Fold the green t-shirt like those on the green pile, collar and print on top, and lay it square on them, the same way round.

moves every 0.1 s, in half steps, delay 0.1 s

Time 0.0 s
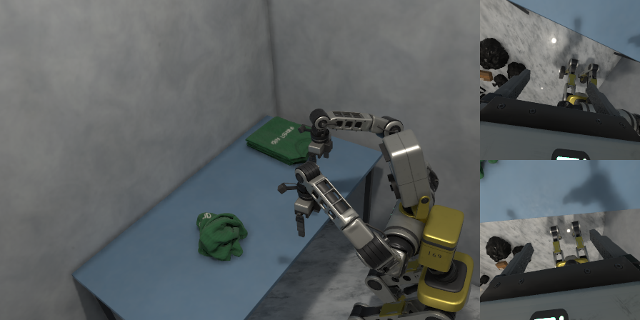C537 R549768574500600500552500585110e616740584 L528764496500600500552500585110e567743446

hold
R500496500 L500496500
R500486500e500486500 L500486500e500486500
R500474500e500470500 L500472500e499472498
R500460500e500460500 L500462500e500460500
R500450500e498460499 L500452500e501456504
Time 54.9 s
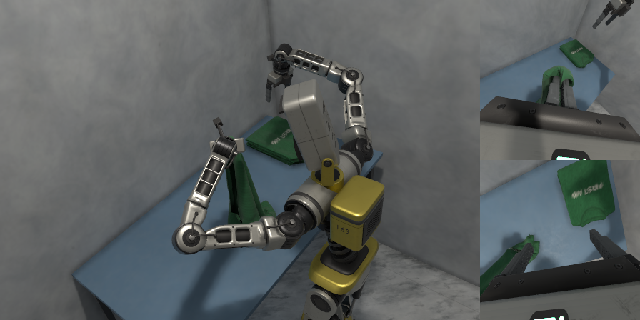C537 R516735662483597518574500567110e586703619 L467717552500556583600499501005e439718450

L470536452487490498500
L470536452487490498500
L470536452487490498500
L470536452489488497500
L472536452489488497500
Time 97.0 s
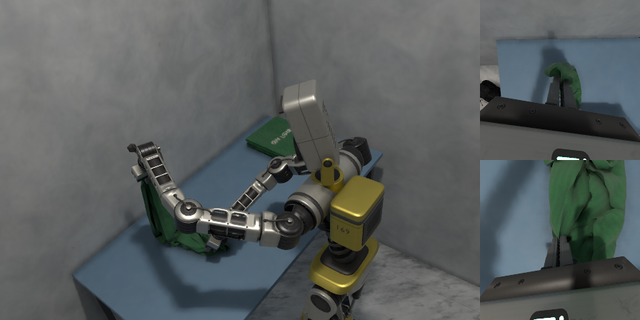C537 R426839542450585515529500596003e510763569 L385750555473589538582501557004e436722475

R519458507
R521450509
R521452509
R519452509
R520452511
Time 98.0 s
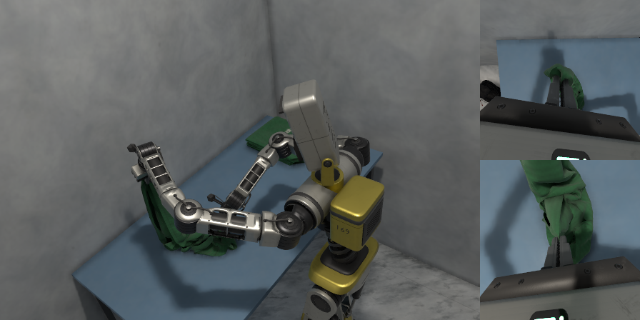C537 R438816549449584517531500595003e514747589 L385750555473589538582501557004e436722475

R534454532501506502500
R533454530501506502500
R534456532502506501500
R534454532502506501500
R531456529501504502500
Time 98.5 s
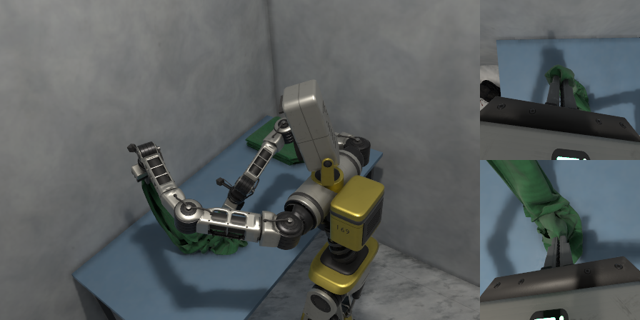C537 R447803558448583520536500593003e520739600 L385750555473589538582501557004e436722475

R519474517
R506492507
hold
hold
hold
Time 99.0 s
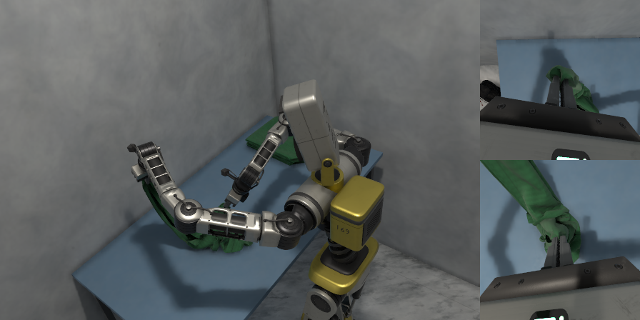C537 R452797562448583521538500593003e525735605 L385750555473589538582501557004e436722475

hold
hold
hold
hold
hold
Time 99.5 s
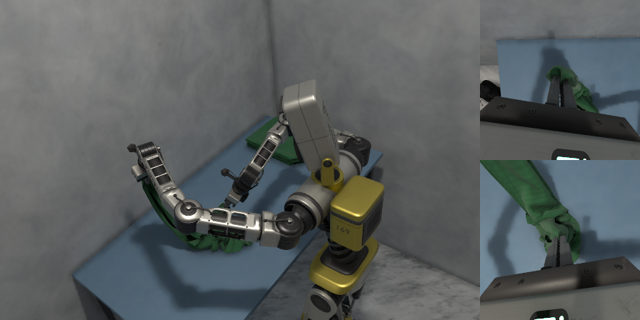C537 R452797562448583521538500593003e524735605 L385750555473589538582501557004e436722475

hold
hold
R513478515501502504500 L505488495503500503500
R523458531504502505500 L509478487507498504500
R527448538504502505500 L512472484508498506500
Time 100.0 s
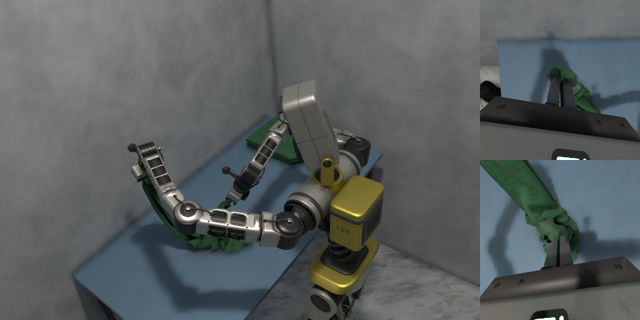C537 R453794564447582522539500592003e526734606 L385748554471588539582501558004e436722474

R527448536504500505500 L512474484508498506500
R526450538502500506500 L510474485508498506500
R526450538502502506500 L510474485508500506500
R527450536504502505500 L512474484508500506500
R527450536504502505500 L512474484508498506500
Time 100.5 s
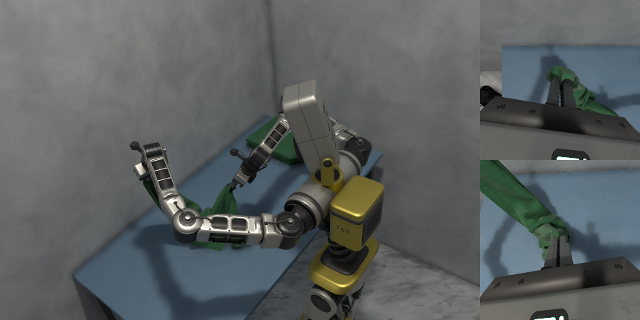C537 R460780574442578525539500592003e537726614 L389741550466583545581501559004e436721465

R527450536504502505500 L510472485508498506500
R527448538504502505500 L511474487507498504500
R526450538502502508500 L510474485507498504500
R525450537502500508500 L510474485508498506500
R527450536504500505500 L510474485508498506500
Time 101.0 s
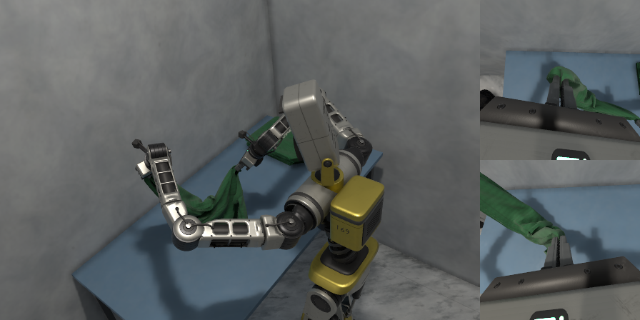C537 R468767585438574527540500591003e551720620 L392734545460577550579501561004e437720457

R527448536504502505500 L512474484508500506500
R527448536504502505500 L510474485508500506500
R527450538504502505500 L510474485508498506500
R526450538502502506500 L510474485508498506500
R525450537502502506500 L510474485508498506500
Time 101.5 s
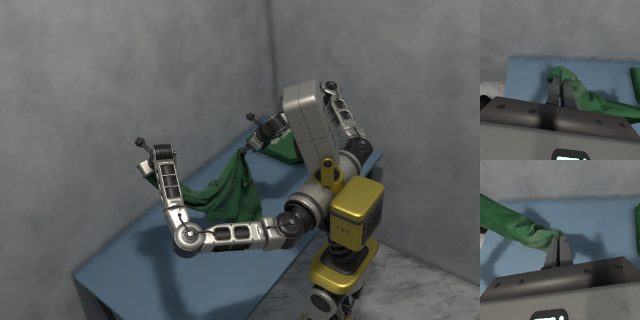C537 R474754594435570530541499591003e565717624 L394728542456571554578501562004e438720450

R527450536504502505500 L512474484508498506500
R527448536504502507500 L512474484508498506500
R527448536502500508500 L510474485508498506500
R527448538502500506500 L510474485508498506500
R526450538504502505500 L510474485510498506500
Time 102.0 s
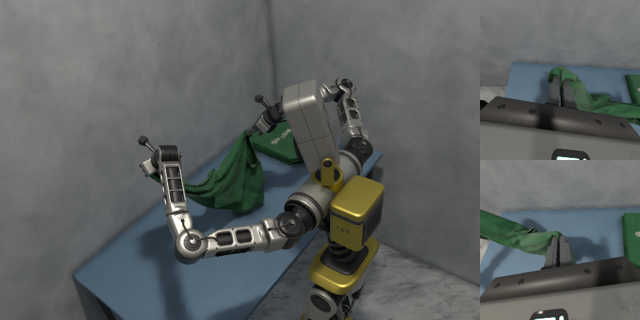C537 R482739605431565532542500591003e579716625 L397720537450564558576501565004e440721445

R527450536504502505500 L512472484508498506500
R527446528504502507500 L515466481508500506500
R527442523505502509500 L521460479508500506500
R528442519505502509500 L523460479508500506500
R528442519505502509500 L522458481508500506500
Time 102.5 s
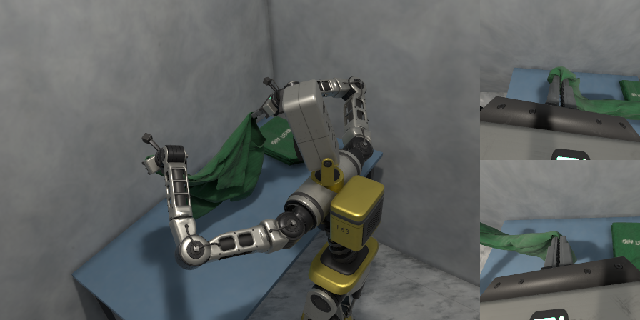C537 R490724613427559535543500590003e589716624 L402711532446556563576500565004e442721439

R527442521505502509500 L521458479508500506500
R527442521505502509500 L523460479508500506500
R526442520505502509500e525494493 L523458479508500506500
R528442519505502511500e524494491 L521458479508500506500
R528442519505502511500 L523458479508502506500
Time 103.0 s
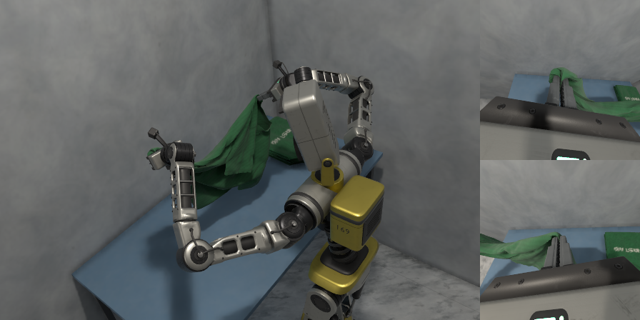C537 R497708618423551538545500590003e596716622 L408700526442548566575500566004e444720435

R528442519505502509500 L524458481506502507500e511490487
R528442519505502509500 L521458479507500509500
R527440521505502509500 L523458479509500508500
R527440521505502509500 L523458479510500506500
R528442519505502509500 L521458479508500506500
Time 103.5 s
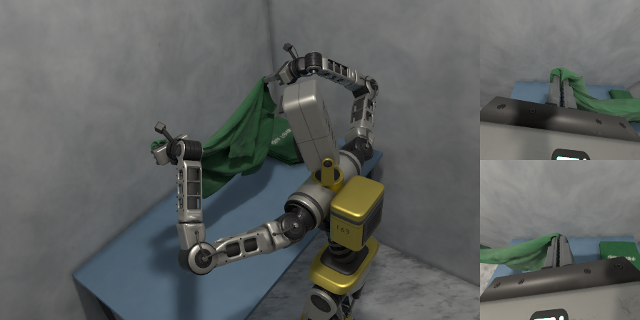C537 R505692624419542542546500589003e601715621 L414688521440539570576501565004e447718432

R528442519505502509500 L523458479508500506500
R528442519507502510500 L523458479508500506500
R528442519507502510500 L523456479509500508500
R526444520505502509500 L520460482506500507500
R516466512 L513476488503500503500
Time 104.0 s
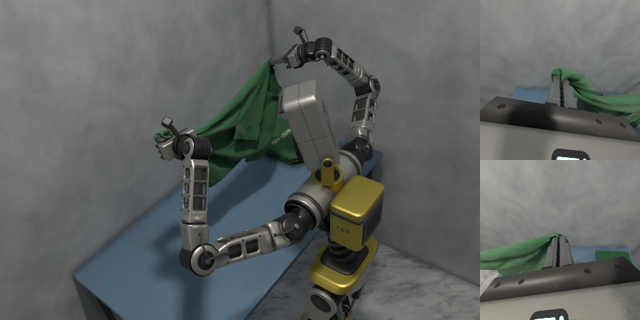C537 R513676629417533544547500588003e602714620 L421677515438530572576500565004e448717431

L505492495502500501500
hold
L498500501
hold
hold
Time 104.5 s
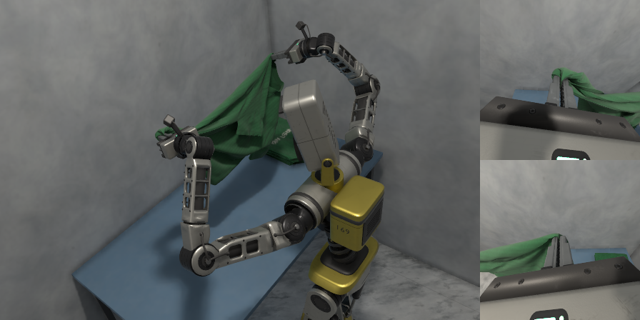C537 R514674630416532545547500588003e602713620 L422675514437528573576500565004e448716430

hold
hold
R502498499
hold
hold
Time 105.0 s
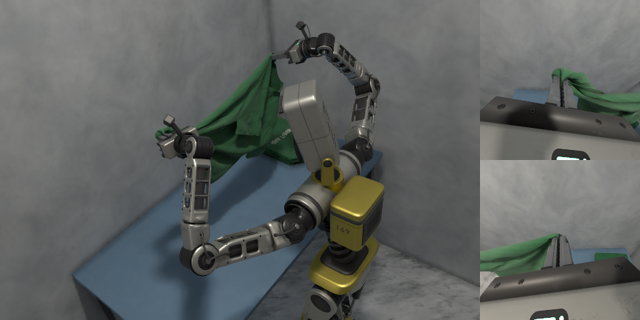C537 R514674630416532545547500588003e602713620 L422675514437528573576500565004e448716431

R513502494501498502500 L505502488500504500500
R524504491501496502500e524510495 L510502478500506500500
R532504489500496500500e526512495 L516500475499508498500
R532502487500496500500e521508494 L516500475498508499500
R530504489500496500500 L514502475498508499500
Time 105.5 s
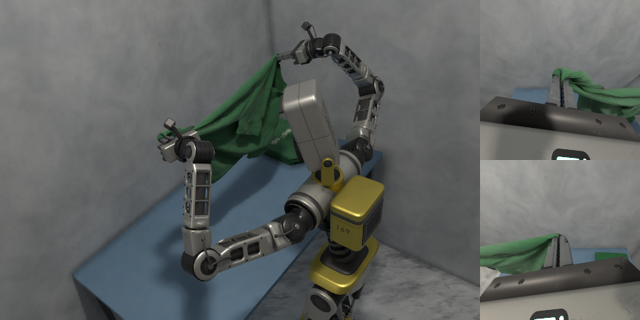C537 R519674628415531543545500589003e606715619 L424675510441529575579500562004e449718428

R530504489500496500500 L513504473499508498500
R530504489500496500500 L513502473499508498500
R530504487500496500500 L514502475500508500500
R530504489500496500500 L512502476500508500500
R530504489500496500500 L514502475499508498500
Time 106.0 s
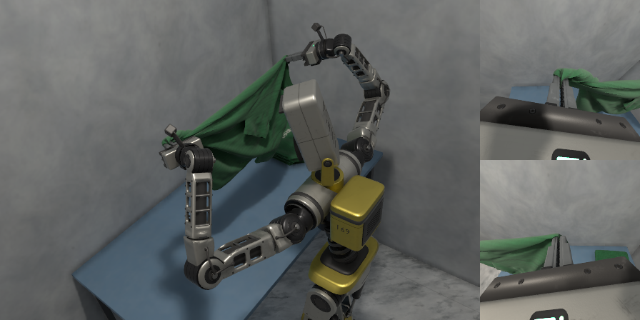C537 R527676625413531539541500591003e611718618 L428676503447530579583500556004e451721424

R532502489500496500500 L514502475498510499500
R530504489500496500500 L512502476498508499500
R517502493 L506502486500504500500
L503500495
hold
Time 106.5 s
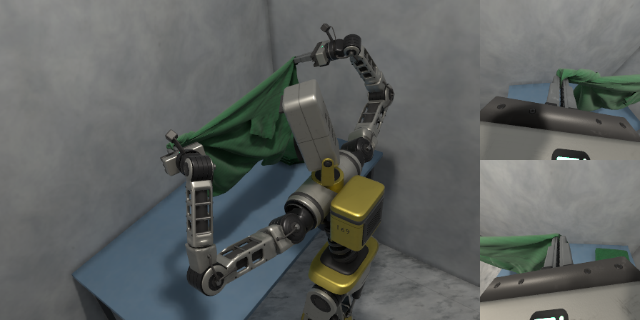C537 R534676622412531536538500592003e615722617 L431676498452531582586500551004e453723421

hold
hold
hold
hold
hold
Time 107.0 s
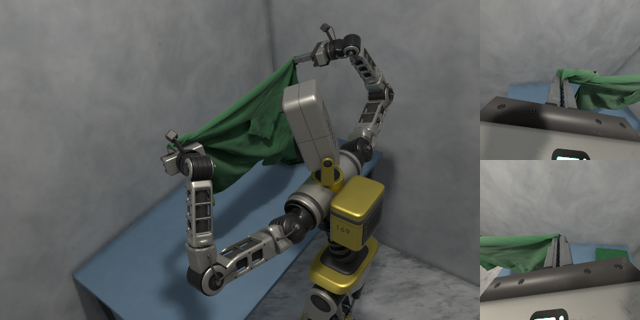C537 R534676622412531536538500592003e615722617 L431676498452531582586500551004e453724421

hold
hold
hold
hold
hold
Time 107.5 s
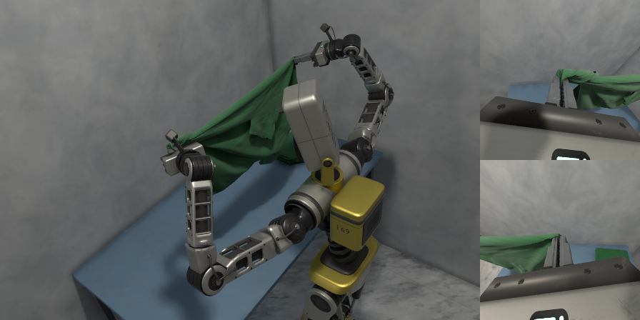C537 R534676622412531536538500592003e615722617 L431676498452531582586500551004e453724421

hold
hold
hold
hold
hold
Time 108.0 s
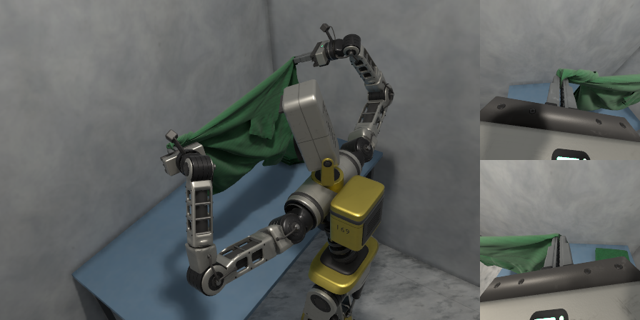C537 R534676622412531536538500592003e615722617 L431676498452531582586500551004e453724421

hold
hold
hold
hold
hold
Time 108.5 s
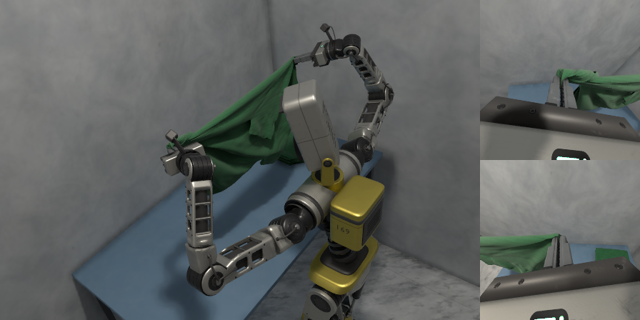C537 R534676622412531536538500592003e615722617 L431676498452531582586500551004e453724421

hold
hold
hold
hold
hold
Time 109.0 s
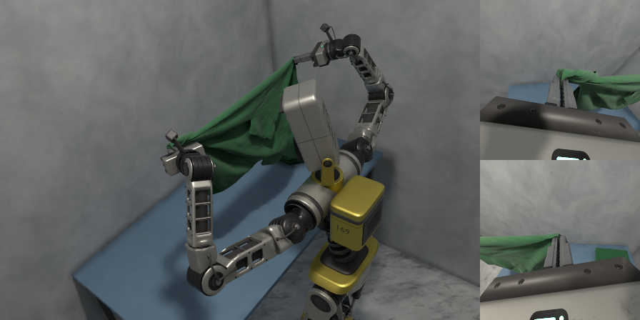C537 R534676622412531536538500592003e615722617 L431676498452531582586500551004e453724421

hold
hold
hold
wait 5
R505500505 L496500495
R509500508 L493500491
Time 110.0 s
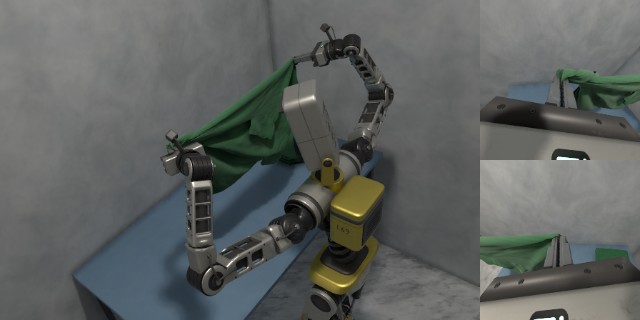C537 R534676622412531536538500592003e615722617 L431676498452531582586500551004e453724421

R509500508 L493500490
R507500509 L493500490
R507500510 L491500490
R509500510 L491500492
hold
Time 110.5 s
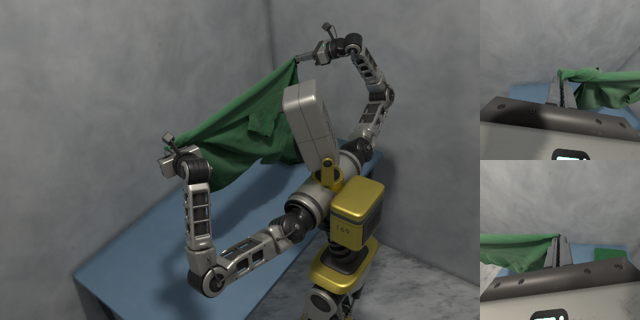C537 R536676625412531536538500592003e616723617 L429676496452531582586500550004e453724420

L499498496
hold
hold
hold
hold
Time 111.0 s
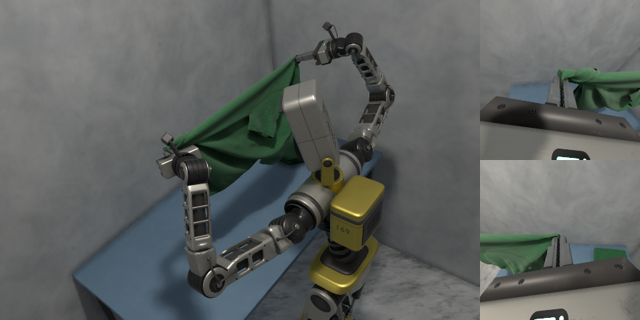C537 R536676625412531536538500592003e616723616 L428676495452531582586500551004e453725420

hold
hold
hold
hold
hold
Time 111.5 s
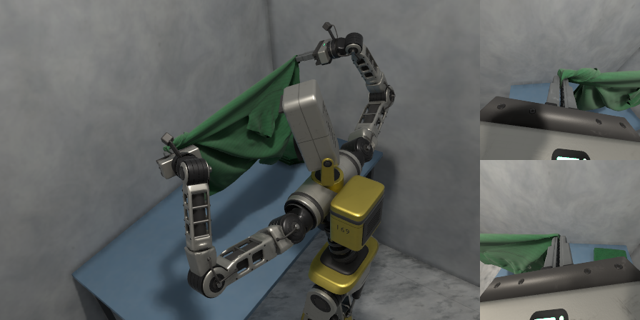C537 R536676625412531536538500592003e616723616 L428676495452531582586500551004e453725420

R516500489499504498500 L513500486499496498500
R531500477499506498500 L528500473498492499500
R539498470498506499500 L534500465498490499500
R540500472498508499500 L534500467497490497500
R536502473499508496500 L532500468497490497500
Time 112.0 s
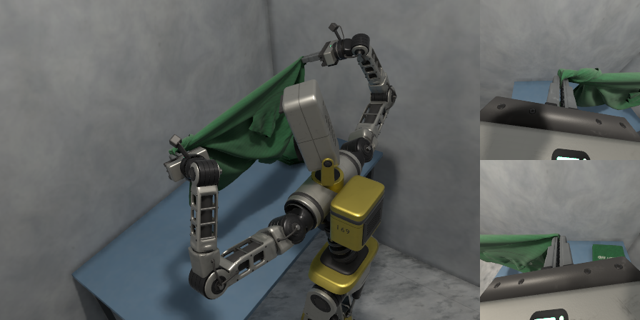C537 R542676620414533539541500591003e617723616 L434676490448533579583500555004e454724419

R536500473499508496500 L533500470498490499500
R538500473499508496500 L534502467498490499500
R536500473499506496500 L533500470498490499500e509490493
R522500483 L519500480
R509500495500502500500 L506500492499498498500
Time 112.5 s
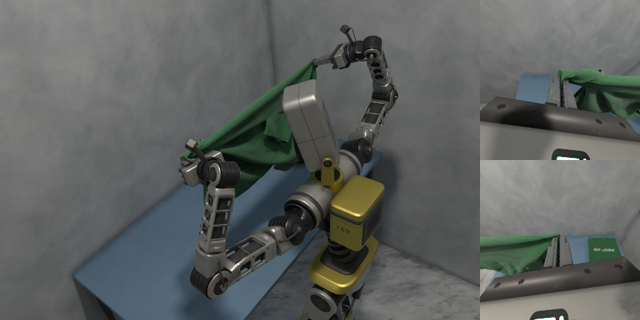C537 R552677613417536544547500588003e618721615 L443676482442535573578501562004e456723418

hold
R499500502
hold
hold
R501504502e503504497 L498504501e500504500
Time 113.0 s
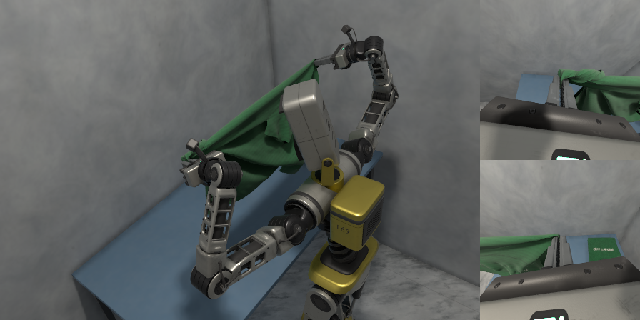C537 R552677613418536544547500588003e618721615 L443677482442536573578500562004e456722418

R501514502e503514497 L498514501e500514500
R502528501e502528499 L499528498e500528500
R501542502e504540499 L499542498e501540498
R500550500e506548498 L498550499e503548495
R500544500e502544499 L498544501e501544498
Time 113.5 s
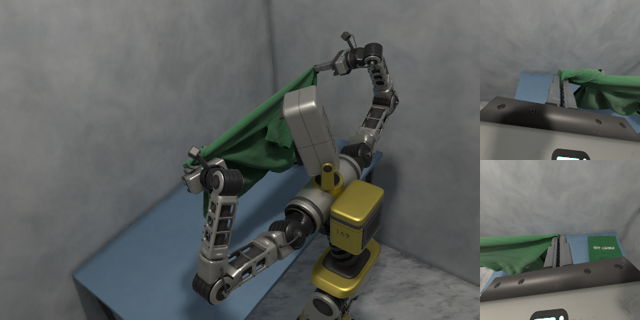C537 R552684613418536544547500588003e619727614 L443684482442536573578500562004e456728418

R501538502e498538501 L500538500e500538500
R501538502e498538501 L499538498e500538500
R501538502e500538500 L499540498e500540500
R500538500e500538500 L499538498e500538500
R500536500e500536500 L499536498e500536500
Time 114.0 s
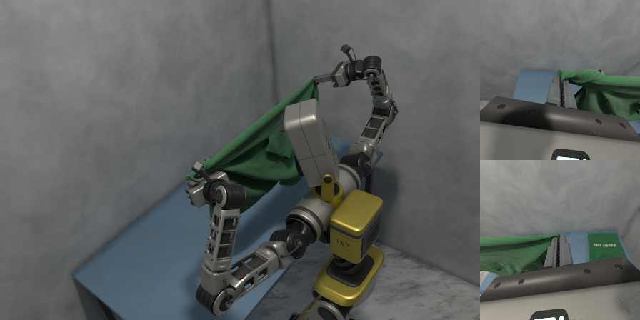C537 R552695613418536544547500588003e619739614 L443695482442536573578500562004e456740417

R502536501e500536500 L499536498e500536500
R502532501e500534500 L500534500e501534502
R501534502e498536501 L498536501e501536502
R500534500e496534501 L498534499e499536502
R500526500e494528500 L499526498e497528505
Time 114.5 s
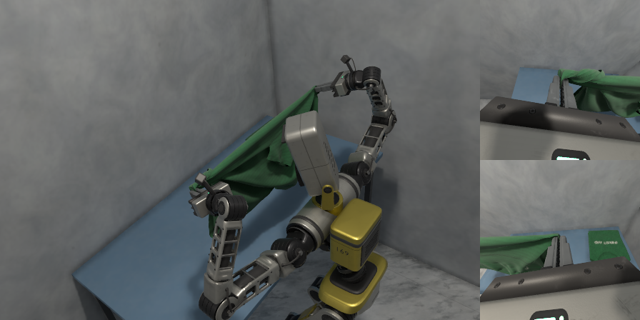C537 R552705613418536544547500588003e619749614 L443705482442536573578500562004e456750417

R500512500 L500514500
hold
hold
hold
hold
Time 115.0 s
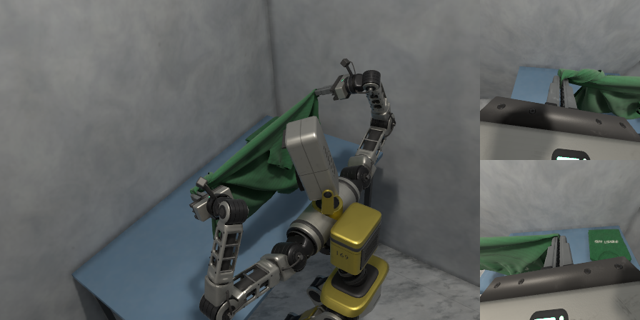C537 R552708613418536544547500588003e619752614 L443708482442536573578500562004e456753418

hold
hold
hold
hold
hold
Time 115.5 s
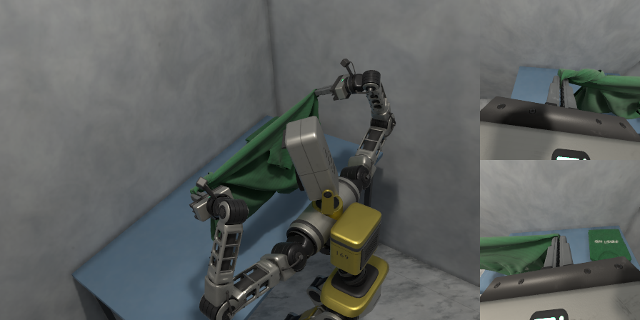C537 R552708613418536544547500588003e619752614 L443708482442536573578500562004e456753418

hold
hold
hold
hold
hold
hold
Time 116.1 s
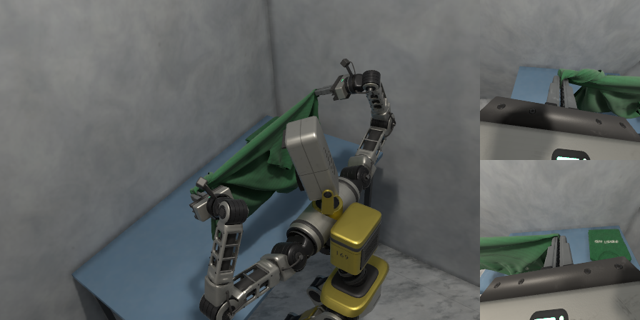C537 R552708613418536544547500588003e619752614 L443708482442536573578500562004e456753418

hold
hold
hold
R497522505498502499500 L496520501
R494542508 L491540505498498499500
R492550509497500497500 L489550505497498497500
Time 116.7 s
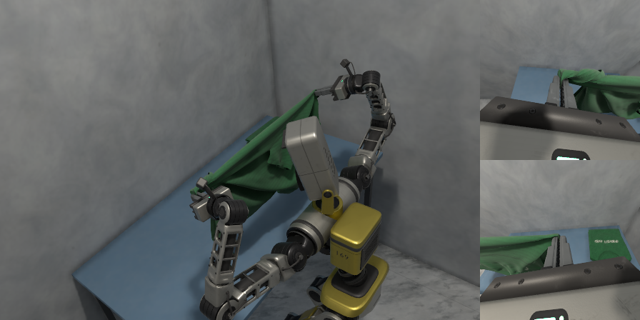C537 R552710613418536544547500588003e619753614 L443710482442536573578500562004e456755417

R493550510 L491550505
R493552510499500496500 L491552505498500499500
R494552508499502496500 L491552507497500497500
R492550509497502497500 L491550507497498497500
R491550511497500497500 L488550508
